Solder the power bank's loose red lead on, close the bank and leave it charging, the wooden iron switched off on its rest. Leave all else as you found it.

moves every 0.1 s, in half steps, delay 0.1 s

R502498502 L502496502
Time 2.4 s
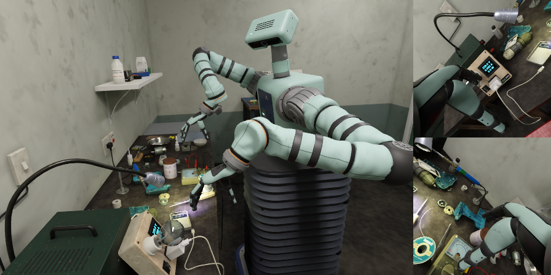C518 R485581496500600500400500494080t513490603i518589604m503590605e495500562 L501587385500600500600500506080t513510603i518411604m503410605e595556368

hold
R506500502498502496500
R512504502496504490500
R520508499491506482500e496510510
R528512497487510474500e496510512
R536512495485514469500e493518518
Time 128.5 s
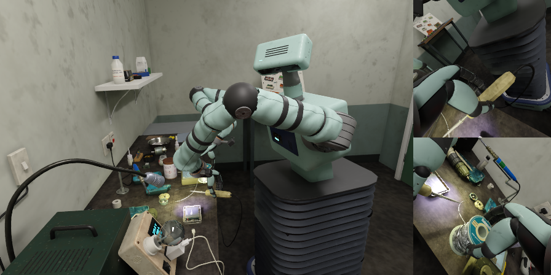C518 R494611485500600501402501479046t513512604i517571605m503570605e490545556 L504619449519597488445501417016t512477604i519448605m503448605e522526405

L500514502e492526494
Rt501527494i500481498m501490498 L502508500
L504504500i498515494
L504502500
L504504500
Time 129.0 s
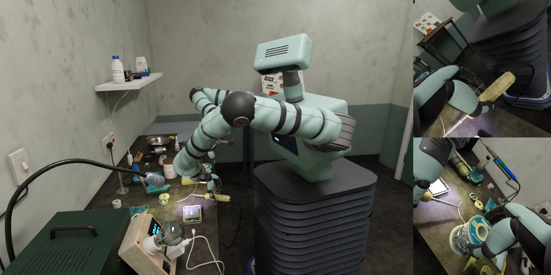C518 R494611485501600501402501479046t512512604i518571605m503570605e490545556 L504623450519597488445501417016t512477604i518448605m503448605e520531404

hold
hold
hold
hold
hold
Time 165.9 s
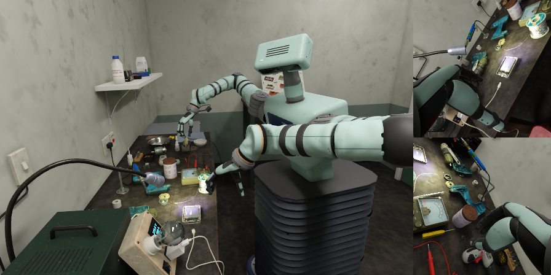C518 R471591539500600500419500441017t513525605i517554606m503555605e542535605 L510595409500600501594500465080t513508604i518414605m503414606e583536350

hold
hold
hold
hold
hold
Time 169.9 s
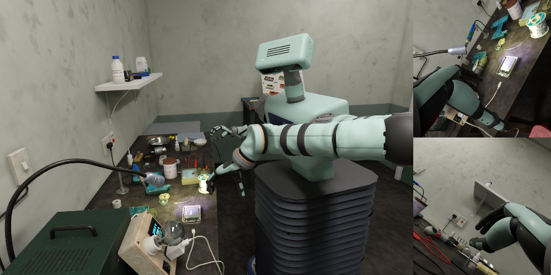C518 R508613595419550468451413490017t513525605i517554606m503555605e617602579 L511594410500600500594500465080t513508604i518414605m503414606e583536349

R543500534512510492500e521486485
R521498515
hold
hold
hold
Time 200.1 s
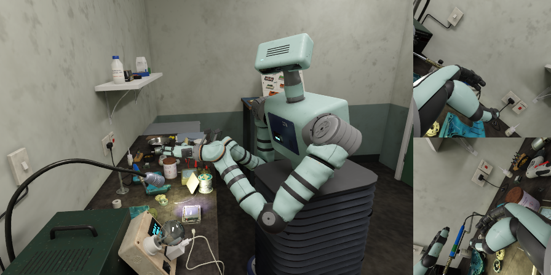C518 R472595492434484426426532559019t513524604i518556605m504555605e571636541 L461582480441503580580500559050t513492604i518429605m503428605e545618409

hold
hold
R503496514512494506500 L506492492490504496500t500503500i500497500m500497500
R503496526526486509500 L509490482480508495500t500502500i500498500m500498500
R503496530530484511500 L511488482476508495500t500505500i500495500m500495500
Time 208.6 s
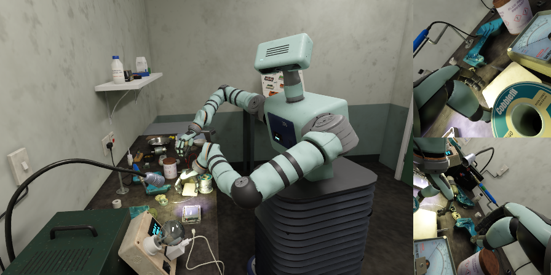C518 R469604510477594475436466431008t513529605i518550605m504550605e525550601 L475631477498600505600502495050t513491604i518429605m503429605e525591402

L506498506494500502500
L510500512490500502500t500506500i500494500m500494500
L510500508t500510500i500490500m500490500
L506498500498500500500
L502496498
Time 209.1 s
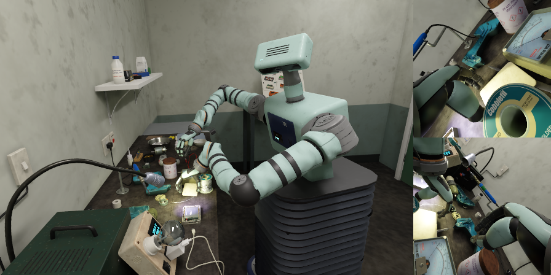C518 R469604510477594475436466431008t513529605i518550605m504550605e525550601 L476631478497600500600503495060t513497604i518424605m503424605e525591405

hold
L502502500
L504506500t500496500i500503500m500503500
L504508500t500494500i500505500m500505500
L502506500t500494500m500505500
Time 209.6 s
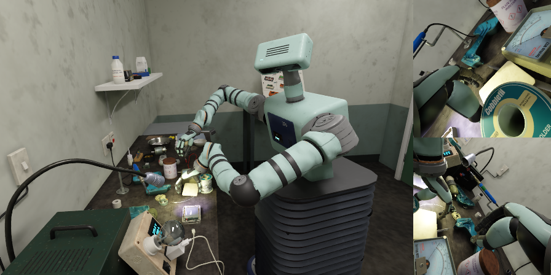C518 R469604510477594475436466431008t513529605i518550605m504550605e525550601 L476632478497600500600503495069t513502604i518420605m503420605e525591405

L502502498t500495500i500505500m500505500
L502498498t500496500i500502500m500501500
L498498498t500492500i499504500m500502500
L494498498t500488500i499506500m500503500
L492498496t500488500
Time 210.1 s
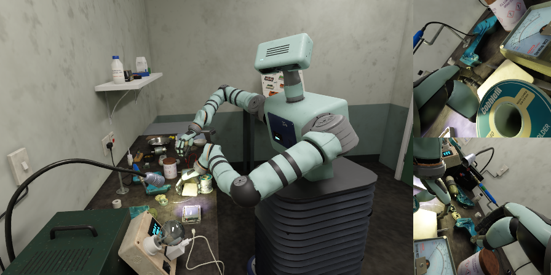C518 R469604510477594475436466431008t513529605i518550605m504550605e525550601 L476633478498600500600502495060t513497604i518424605m503424605e525592405

L492498496t500487500i500508500m500505500
L492498498t500489500i500507500
L492498498t500492500i500505500m500503500
L492500496
L494500496
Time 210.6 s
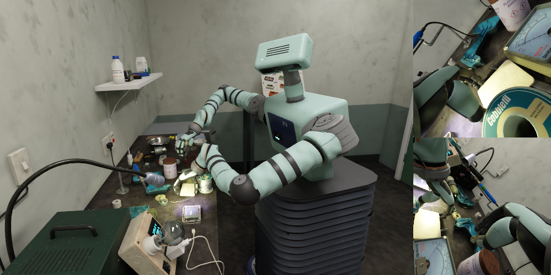C518 R470604510477594475436466431008t513529605i518550605m504550605e525550601 L473633478498600500600502495057t513495604i518426605m503426605e525591406

L496498496
Lt500493500i500503500m500501500
L502500498t500498500i500501500
Lt500501500i500499500m500499500
Lt500501500i500499500m500499500
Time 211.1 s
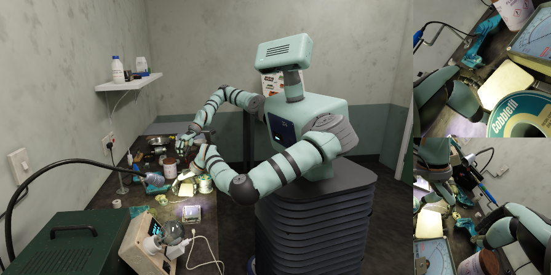C518 R469604510477594475436466431008t513529605i518550605m504550605e525550601 L472633477498600500600502495058t513497604i518425605m503425605e524591406

Lt500502500i500498500m500498500
Lt500502500i500498500m500497500
Lt500505500i500494500m500494500
Lt500505500i500495500m500496500
Lt500505500i500497500
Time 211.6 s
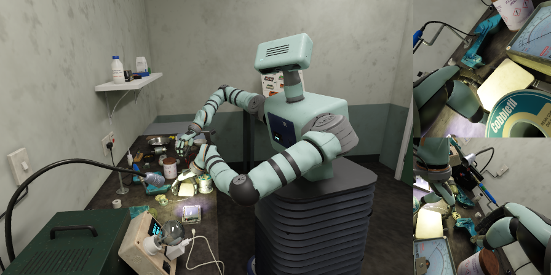C518 R469604510477594475436466431008t513529605i518550605m504550605e525550601 L472634477497600500600503495068t513501604i518421605m503420605e524591406

Lt500502500
Lt500499500
hold
L502496500
L502496506
L502496510
L502496512500500502500
L505494514
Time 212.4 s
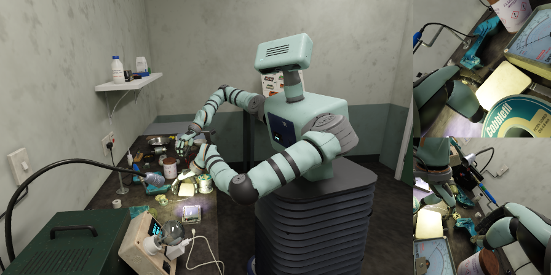C518 R469604510477594475436466431008t513529605i518550605m504550605e525550601 L472633479497600500600503495070t513502604i518419605m503419605e524591407

L505494514500500502500
L502496512
L502496510500500502500
L504496506
L504498502
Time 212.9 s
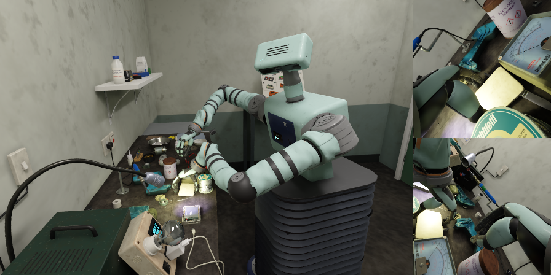C518 R469604510477594475436466431008t513529605i518550605m504550605e525550601 L472633483496600500600504495070t513502604i518419605m503419605e524591410

L502498500
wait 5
L502496498
hold
hold
hold
L504498498
L504500498
hold
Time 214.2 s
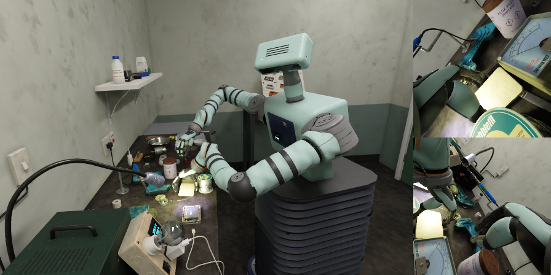C518 R469604510477594475436466431008t513529605i518550605m504550605e525550601 L472633483496600500600504495070t513502604i518419605m503419605e524591410

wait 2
L502500500
hold
Lt500495501i500504500m500503500
L502498498t500493500i500506500m500505500
Li500506500m500505500
Lt500494500i500506500m500505500
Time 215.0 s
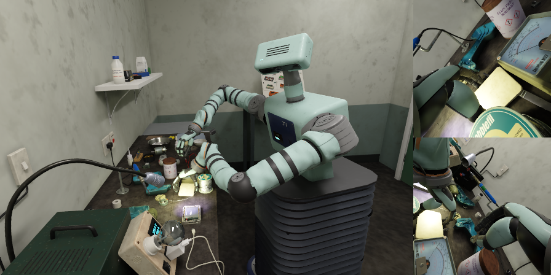C518 R469604510477594475436466431008t513529605i518550605m504550605e525550601 L473633483496600500600504495066t512501604i518422605m503422605e524591411

Lt500497500i500502500m500501500
L502500498t500492501i500505501m500502500
Lt500487501i500507501m500503500
Lt501485500i500509500m500504499
hold
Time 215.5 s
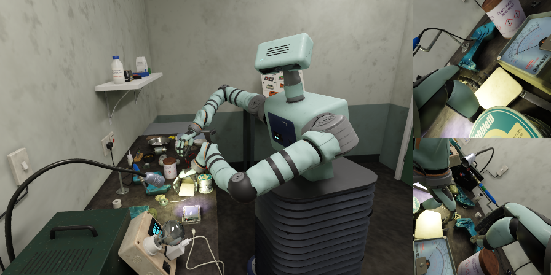C518 R470604510477594475436466431008t513529605i518550605m504550605e525550601 L473633483496600500600504495059t513498604i518426606m503426605e524591411

L500502498m500503500
hold
L502500498m500503500
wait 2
L502496498
L500494498
L500492498
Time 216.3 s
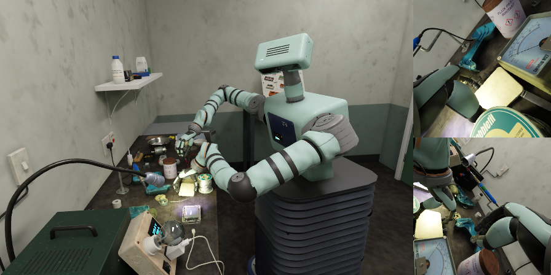C518 R469604510477594475436466431008t513529605i518550605m504550605e525550601 L473633483496600500600504495058t513497604i518427605m503426605e524591410

L502492498
L502492498t500490500i500506500
L502492498t500491500i500508500m500504500
Lt500493500i500506500m500503500
Lt500494500i499505500m500502500
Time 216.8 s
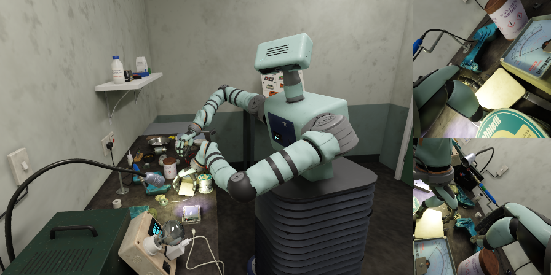C518 R469604510477594475436466431008t513529605i518550605m504550605e525550601 L472632482496600500600504495052t513493604i518429605m503428605e524591410

Lt501495500i499503500
Lt501496500i500502500m500501500
Lt500497500m500500501
hold
Rt500498500i500502500m500502500 Lt500498500i500502500
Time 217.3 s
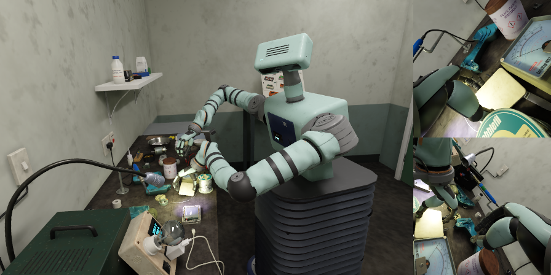C518 R469604510477594475436466431008t513529605i518550605m504550605e525550601 L472632482496600500600504495052t513494605i518429605m503428606e524591410

R504498496506494498500t500494500i500505500m500505500 L502498500500500496500m500500499
R504500494514488493500t500498500i500502500m500502500 L502498500500500494500
R502502494516486493500t500494500i500506500m500506500 L500500498500500492500t500501500i500498500
R502502492516484493500t500498500i500501500m500502500 L500500498500500492500t500503500i500496500m500498500
R504500492516484493500t500493500i500507500m500507500 L502500498500500492500t500509500i500491500m500493500
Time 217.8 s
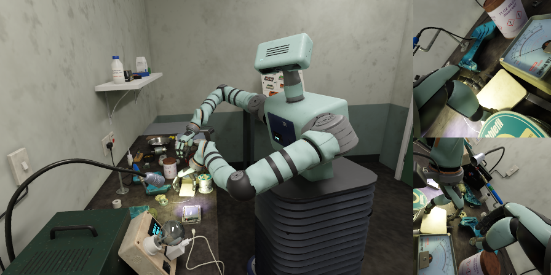C518 R470605509482597482441475423018t513524605i518555605m504555605e523549599 L472632482501600500600499495051t513493605i518429605m503428605e523590411

R504500492516486493500t500499500i500501500m500501500 L502500498500500492500t500514500i500488500m500489501
R504500494516486493500t500494500i500506500m500506500 Lt500510500m500491500
R504500494516486491500t500499500i500501500m500501500
R504502492516486491500t500493500i500506500m500506500
R504502492516484493500t500499500i500501500m500501500 Lm500499500
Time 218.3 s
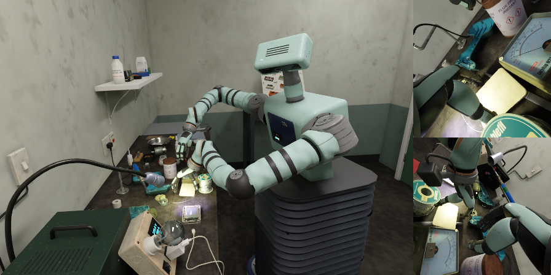C518 R470606508491599495451491413028t512519605i518560605m503560605e517550596 L472633482505600500600495495075t513505605i518416605m503417605e523590412

R504502492516484493500t500494500i500506500m500506500 L504498496500498504500
R504504492516486493500t500499500i500501500m500501500 L506496492500496506500
R504504494516486493500t500493500i500506500m500506500 L508496488500496508500
R504504494516486493500t500499500i500501500m500501500 L508496488500498508500
R504508492514486493500t500494500i500506500m500506500 L506496494
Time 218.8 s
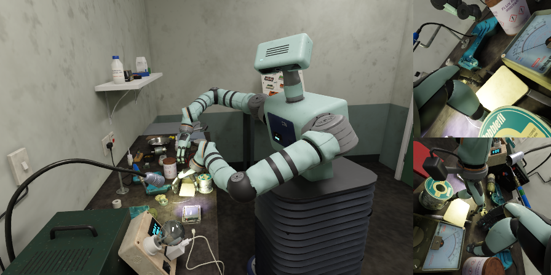C518 R471608507497600509464507407040t512513605i518566605m503566606e511552591 L473633481500600500600500497076t513505605i518416605m503417605e524591410

R502510494514486493500t500499500i500501500m500501500
R502512496516486493500t500493500i500506500m500506500
R502512496514488493500t500489500i500510500m500510500
R502512496512490496500t500484500i500515500m500515500
R504514496512490496500t501483498i500516499m500517499
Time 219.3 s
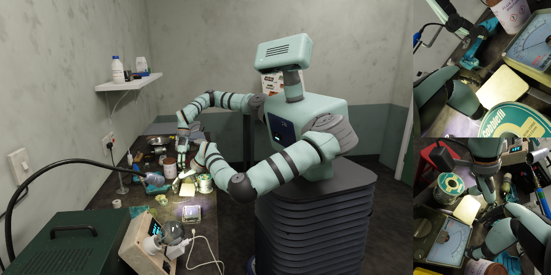C518 R471612506502598522477521405058t512504605i518575606m503575606e505554585 L473633480499600500600501497076t513505605i518416605m503417605e524591409

R504516496510490496500
R502514498510490496500i500506499
R502514498510490498500t500497499
R502514498508492498500
R502516498506496498500
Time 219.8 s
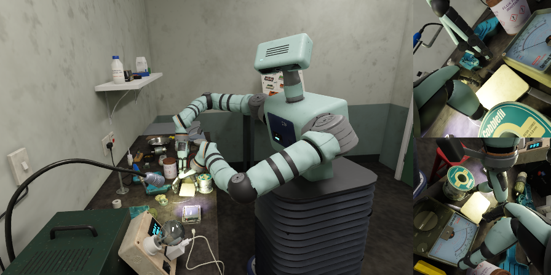C518 R471617506503595531488531406080t513490603i518589604m503589605e501556580 L473633480499600500600501497076t513505605i518416605m503417605e524591409

R502514498504496498500
R502514498
R502514500502500500500
R502514500
R504514498
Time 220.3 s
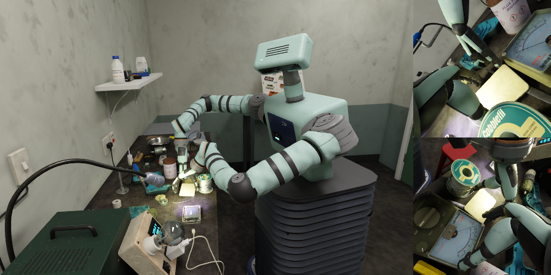C518 R471622506504594534490534407080t513489603i518589604m503589605e499559578 L473633480499600500600501497076t513505605i518416605m503417605e524591409

R504514498
R502514500
R502508500
hold
hold
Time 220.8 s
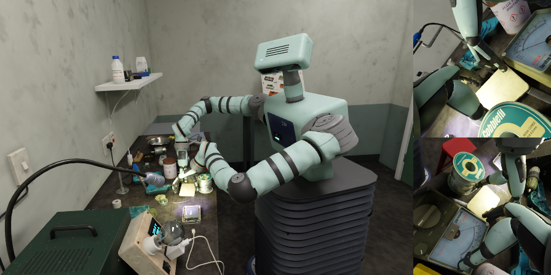C518 R471626506504594534490534407080t513489603i518589604m503589605e499561578 L473633480499600500600501497076t513505605i518416605m503417605e524591409

hold
R502496498
hold
R502496496
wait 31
R504498500
R504502500
R504502498
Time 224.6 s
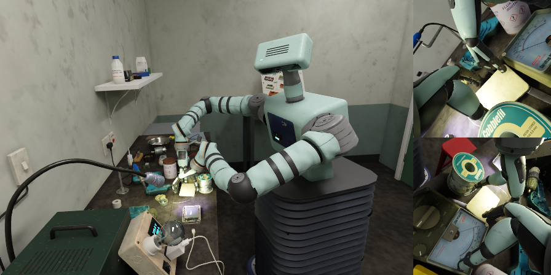C518 R471626506504594534490534407080t513489603i518589604m503589605e499561578 L473633480499600500600501497076t513505605i518416605m503417605e524591409

R504502498
hold
R502500500
Rm500501501
hold
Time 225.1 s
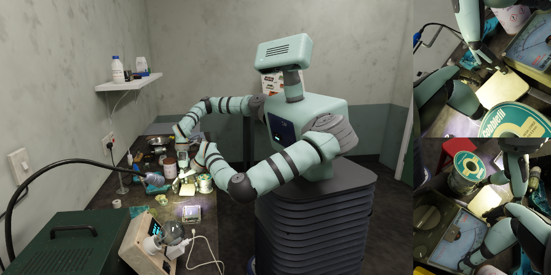C518 R471627506504594534490534407080t513489603i518589604m503589605e499562578 L473633480499600500600501497076t513505605i518416605m503417605e524591409

hold
hold
hold
hold
hold
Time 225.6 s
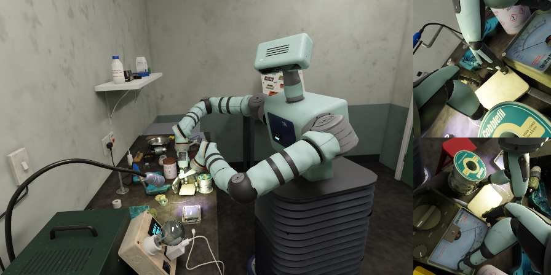C518 R471627506504594534490534407080t513489603i518589604m503589606e499562578 L473633480499600500600501497076t513505605i518416605m503417605e524591409

Rm500501499 L504496500
R502498498 L504496502t500498500i500502500m500502500
L504498502t500492500i500508500m500508500
L504498502i500507500m500503500
Lt500496500i500502500m500501500
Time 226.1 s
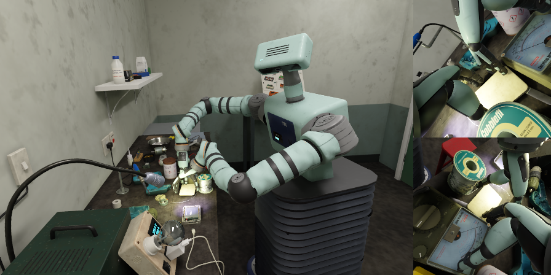C518 R471627506504594534490534407080t513489603i518589604m503590605e499562578 L473633481499600500600501497070t513502605i518419606m503419605e524591410

Lt500501500i499500500m500502500
Lt500496500i500504500m500505500
Lt500496500i500504500
Lt500497500i500504500m500505500
Lt500499500i500501500m500501500
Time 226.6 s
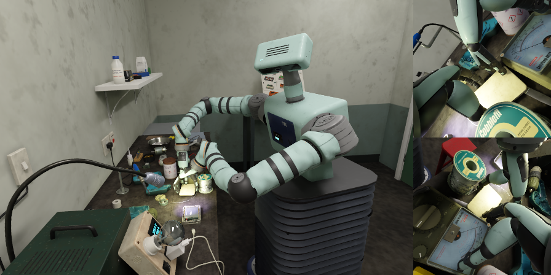C518 R471627506504594534490534407080t513489603i518589604m503590605e499562578 L474633481499600500600501497060t513497605i518425606m503424605e524591410

Lt500494500i500503500
Lt500489500i500505500m500502499
hold
Rm500501501 Lt500493500i500505500m500504500
Lt500495500i500505500m500505500
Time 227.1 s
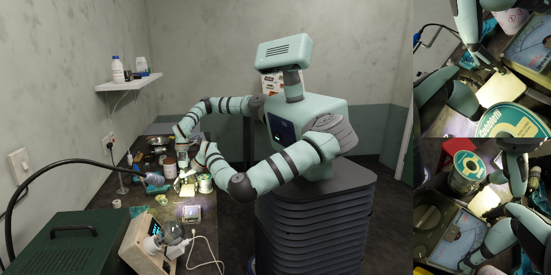C518 R471627506504594534490534407080t513489603i518589604m503590605e499562578 L474633481499600500600501497053t513492605i518427605m503426605e524591410

Lt500496500i500506500m500505500
Lt500495500m500502500
Rm501500500 Lt500497500m500503500
Lt500498500i500502500
Lt500499500i500501500
R504498500m500500499 Lt500500499m500502500
hold
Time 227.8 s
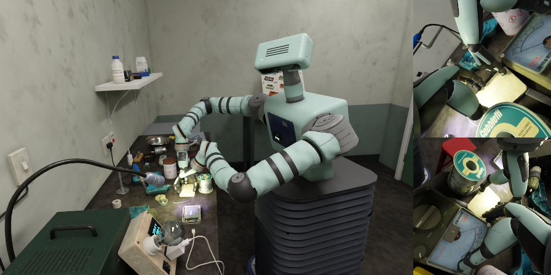C518 R471627506504594534490534407080t513489603i518589604m504590606e499562578 L474632481499600500600501497047t513490605i518431605m503430605e524591410

Rm500499499 Lt500501500
R502498500 Li500499500
Lm500501500
Rm500500501
hold
hold
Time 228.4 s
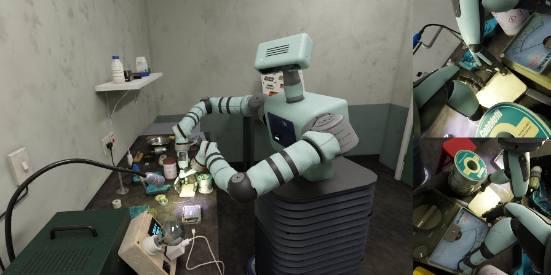C518 R471628506504594534490534407080t513489603i518589604m504589605e499562578 L474632481499600500600501497048t513491605i518431605m503430605e524591410

hold
Lt500502500i500498500m500499500
Rm499501500 Lt500507500i500493500m500495500
Lt500512500i500488500m500489500
Lt500513500i500487500m500488500
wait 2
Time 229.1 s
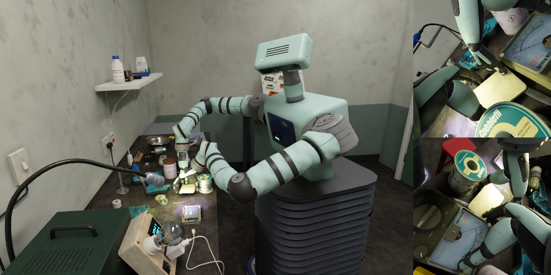C518 R471628506504594534490534407080t513489603i518589604m503589606e499562578 L474633481499600500600501497072t513503605i518418606m503419606e524591410

hold
hold
hold
Rm501501499 L502498498
hold
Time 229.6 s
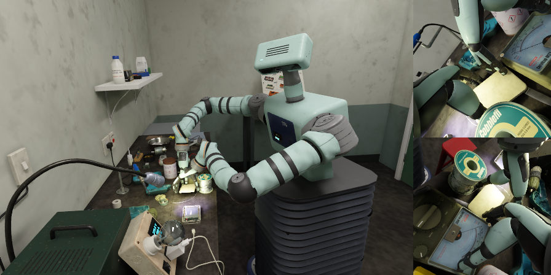C518 R471628506504594534490534407080t513489603i518589604m503590606e499562578 L474633481499600500600501497076t513505605i518416605m503417605e524591410

L502498500
hold
hold
hold
hold
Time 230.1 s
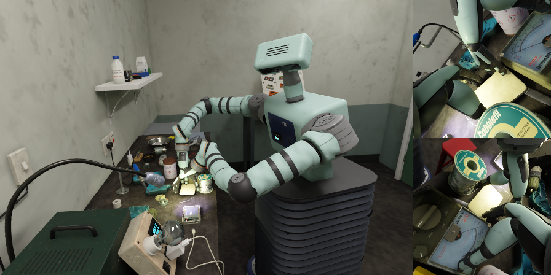C518 R471627506504594534490534407080t513489603i518589604m504590605e499562578 L473633481499600500600501497076t513505605i518416605m503417605e524591410

Rm500500501
hold
hold
hold
hold
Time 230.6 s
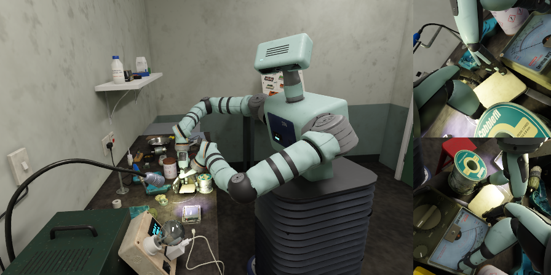C518 R471628506504594534490534407080t513489603i518589604m504590606e499562578 L473633481499600500600501497076t513505605i518416605m503417605e524591410

hold
hold
hold
hold
hold
